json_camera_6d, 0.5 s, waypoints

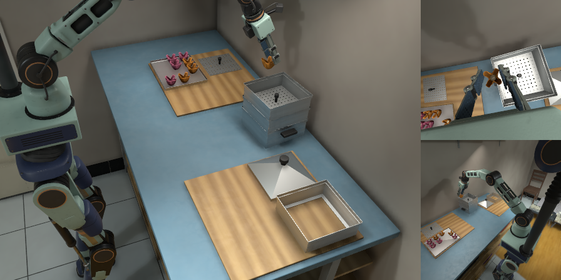R 219 -304 1445, 41 55 73, 44 59 -68, 43. Base. Camera 1822, 0 -76 -65
{"arm": {"position": [0.219, -0.304, 1.445], "rotation": [0.802, -0.598, 0.003, 0.439, 0.585, -0.682], "gripper": 0.043}, "base": [0.000, 0.000, 0.000]}

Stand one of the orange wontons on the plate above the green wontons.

{"arm": {"position": [0.265, -0.267, 1.431], "rotation": [0.798, -0.603, -0.001, 0.440, 0.583, -0.683], "gripper": 0.040}, "base": [0.000, 0.000, 0.000]}
